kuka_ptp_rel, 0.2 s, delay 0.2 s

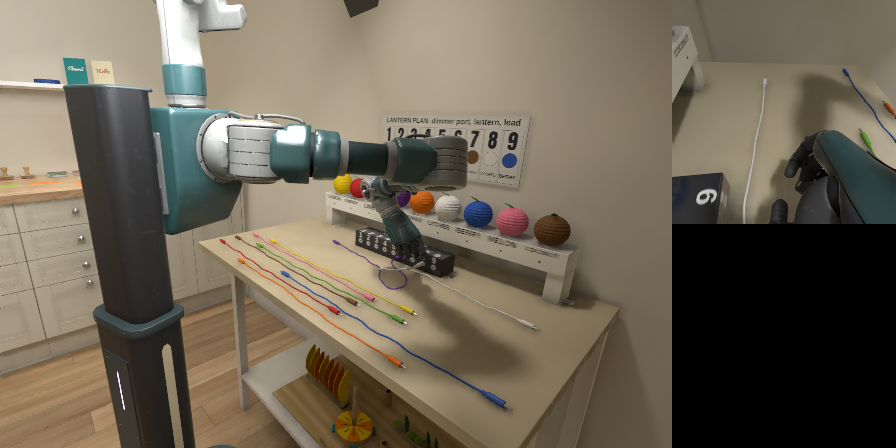R joints 86 56 -105 104 -117 105 16, 495 -351 82, 41 -23 -88, -70 -70 -15, 14, tips 17 26 107, 17 67 108, 6 43 74, -10 41 66, -21 39 60. Torso joints 704. Base. Camera -419 -596 442, 84 47 -29, 49 -87 2

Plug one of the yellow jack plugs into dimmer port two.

PTP_REL {A1 2.90, A2 -0.52, A3 -4.34, A4 -0.53, A5 6.39, A6 -0.01, A7 7.37}
GRIP(14.2)
SET_torso({t1 2.6})
